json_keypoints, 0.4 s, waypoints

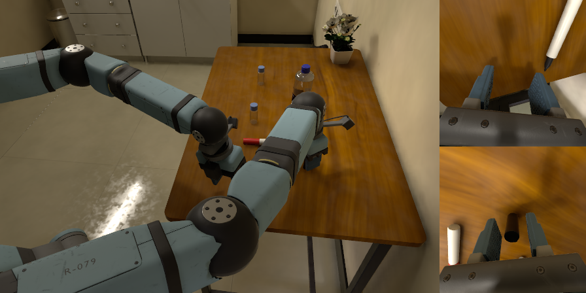R 847 -212 36, 14 -4 -99, -26 -97 0, 38. L 626 -158 65, 15 -11 -98, 38 -91 16, 52. Camera 346 -556 642, 40 60 -69, 80 -59 -5
{"right": {"points": [829.4, -207.2, 155.2, 854.1, -183.9, 36.4, 839.2, -240.1, 36.5]}, "left": {"points": [607.8, -144.6, 182.8, 639.6, -190.6, 70.7, 612.1, -125.0, 59.2]}}

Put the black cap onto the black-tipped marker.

{"right": {"points": [829.6, -207.2, 151.1, 854.5, -183.9, 32.5, 839.6, -240.0, 32.5]}, "left": {"points": [607.6, -144.3, 183.0, 639.4, -190.3, 71.0, 612.0, -124.8, 59.4]}}
